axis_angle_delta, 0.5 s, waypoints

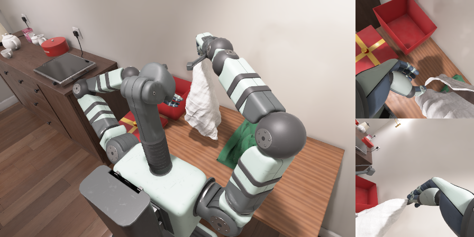R 430 90 473, 42 39 -82, 53 63 57, 0, tips 11 39 105, 18 41 105, 4 43 107, -10 38 103. L 411 206 227, 41 -75 -52, -26 -64 72, 32, tips 13 -17 104, 18 -61 105, 3 -62 105, -10 -62 102. Base. Camera -204 -329 863, 54 50 -67, 59 -80 -11

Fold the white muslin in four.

right position: 0.0 0.0 0.0; gripper: 0.0; thumb: 0.7 3.3 -1.8; index: -0.2 -1.9 -1.0; middle: 0.1 -1.3 -0.7; ring: 0.0 0.1 -0.1
left position: 1.1 -2.0 -1.3; rotation: 0.04 -0.76 -0.64 0.2; gripper: 3.2; thumb: 0.0 0.0 0.0; index: 0.0 0.0 0.0; middle: 0.0 0.0 0.0; ring: 0.0 0.0 0.0
base: 0.0 0.0 0.0
